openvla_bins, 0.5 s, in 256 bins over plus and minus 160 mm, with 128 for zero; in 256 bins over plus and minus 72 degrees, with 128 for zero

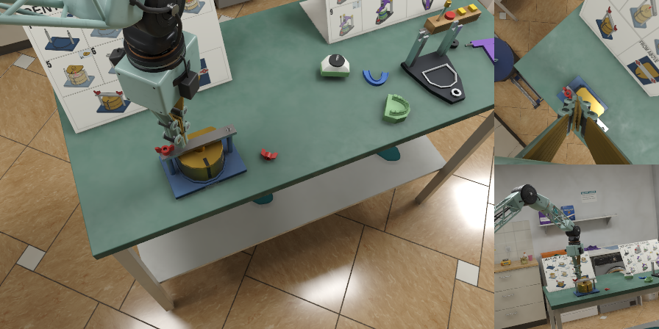R -142 -56 823, -1 49 87, 43 -78 45, 0. Camera 832, 1 -49 -87

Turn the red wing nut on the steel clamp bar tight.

103 156 112 128 128 128 0
